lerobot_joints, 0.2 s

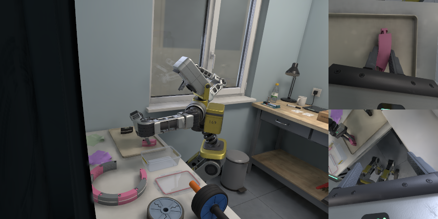R joints 57 119 -8 130 -33 82 17, 240 -267 329, 38 40 -83, 37 -89 -26, 110. L joints 87 53 -96 110 -68 84 -95, 335 171 38, -38 -22 -90, -51 86 0, 26. Torso joints 300. Base. Camera -124 1368 705, 27 -91 -32, -95 -31 6
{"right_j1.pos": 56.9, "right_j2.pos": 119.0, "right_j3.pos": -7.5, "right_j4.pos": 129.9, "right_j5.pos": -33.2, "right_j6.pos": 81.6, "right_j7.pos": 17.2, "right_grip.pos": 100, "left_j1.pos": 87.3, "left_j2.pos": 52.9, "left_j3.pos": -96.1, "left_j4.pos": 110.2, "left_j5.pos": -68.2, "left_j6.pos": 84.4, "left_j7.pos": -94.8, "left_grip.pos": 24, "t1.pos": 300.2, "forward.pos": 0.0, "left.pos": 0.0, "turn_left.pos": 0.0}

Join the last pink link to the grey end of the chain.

{"right_j1.pos": 57.0, "right_j2.pos": 119.0, "right_j3.pos": -7.6, "right_j4.pos": 129.9, "right_j5.pos": -33.2, "right_j6.pos": 81.7, "right_j7.pos": 17.2, "right_grip.pos": 100, "left_j1.pos": 88.3, "left_j2.pos": 53.1, "left_j3.pos": -95.4, "left_j4.pos": 110.6, "left_j5.pos": -67.2, "left_j6.pos": 85.5, "left_j7.pos": -94.2, "left_grip.pos": 0, "t1.pos": 300.3, "forward.pos": -0.2, "left.pos": 0.0, "turn_left.pos": 0.0}
